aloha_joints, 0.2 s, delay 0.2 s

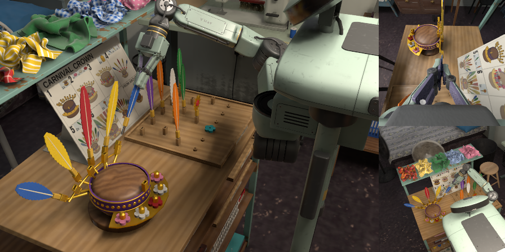R joints 76 99 -70 91 -39 91 116, 679 -92 259, 2 70 -71, 100 -1 2, 1. Torso joints 606. Base. Camera 54 896 874, 35 -76 -56, -91 -42 1
[1.329, 1.720, -1.223, 1.592, -0.685, 1.588, 2.022, 0.01, 0.606, 0.000, 0.000, 0.000]

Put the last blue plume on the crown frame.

[1.322, 1.709, -1.234, 1.614, -0.689, 1.560, 2.035, 0.00, 0.606, 0.000, 0.000, 0.000]
